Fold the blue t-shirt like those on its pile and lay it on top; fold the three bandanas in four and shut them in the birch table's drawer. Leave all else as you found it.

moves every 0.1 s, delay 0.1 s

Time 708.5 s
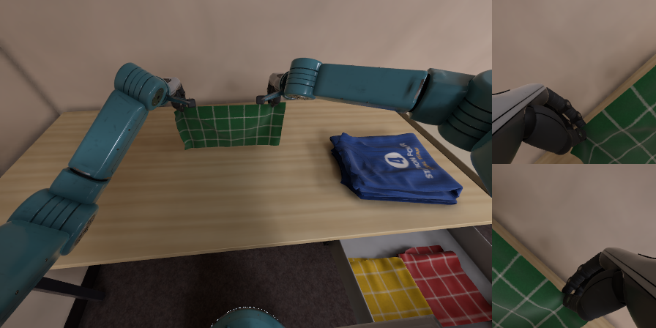C549 R523582383497594534491466593000t515543622i523554624m504554624e588539302 L450583376497594534509534407000t517456623i524445625m504447623e419579281 E494549

hold
hold
hold
hold
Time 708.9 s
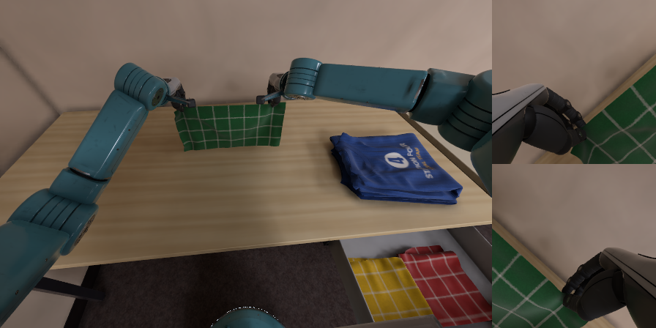C549 R523582383497594534491466593000t515543622i523554624m504554624e588539302 L450583376497594534509534407000t517456623i524445625m504447623e419579281 E494549

hold
hold
hold
hold
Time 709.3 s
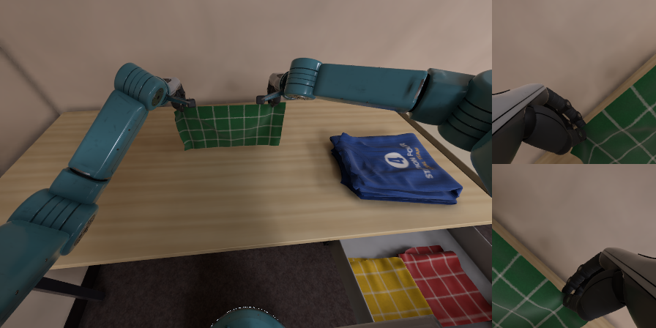C549 R523582383497594534491466593000t515543622i523554624m504554624e588539302 L450583376497594534509534407000t517456623i524445625m504447623e419579281 E494549

hold
hold
hold
hold
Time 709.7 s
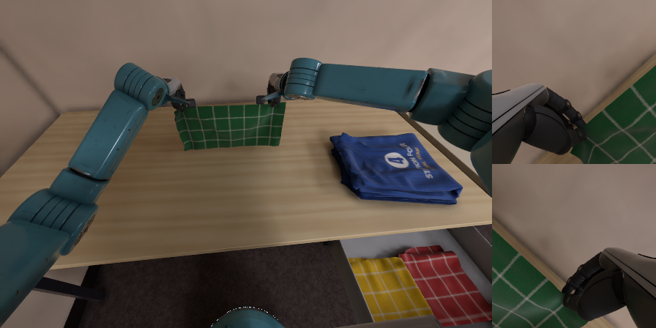C549 R523582383497594534491466593000t515543622i523554624m504554624e588539302 L450583376497594534509534407000t517456623i524445625m504447623e419579281 E494549

hold
hold
R500505502501500500500 L500505502
R500511504 L500511504501500500500
R500517507502500500500 L500518506502500500500
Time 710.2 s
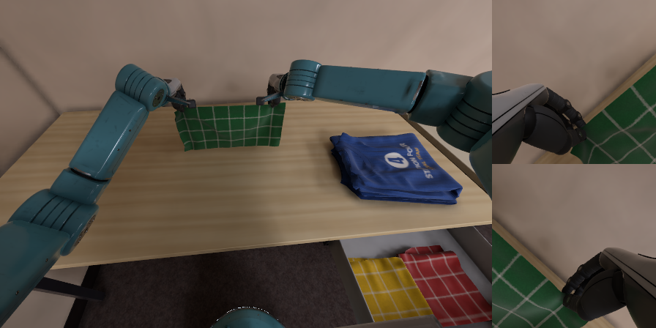C549 R523585383497594535491465593000t515543622i523554624m504554624e587540303 L450585377497594535509535407000t517456623i524445625m504447623e420580281 E494549

R499521507503500500500 L499521506503500500500
R500523499504500501500 L500523499504500501500
R501521490504500501500e506512497 L501522491504500501500
R502517483504500500500e509508496 L502517483504500500500
